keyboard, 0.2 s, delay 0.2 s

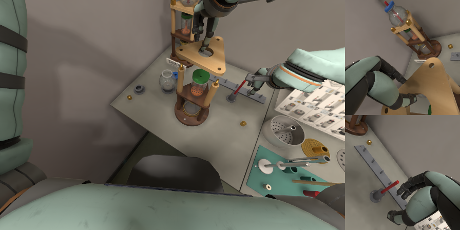R 290 349 276, 0 100 0, 40 0 92, 33, tips 13 16 104, 20 62 105, 5 62 105. L 74 205 325, 0 100 0, 36 0 -93, 14, tips 13 -20 105, 13 -54 106, 5 -38 52. Base. Head 4 55. Camera 1321, -1 90 43, 100 1 0

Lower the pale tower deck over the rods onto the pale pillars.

L> f4 s1 x13
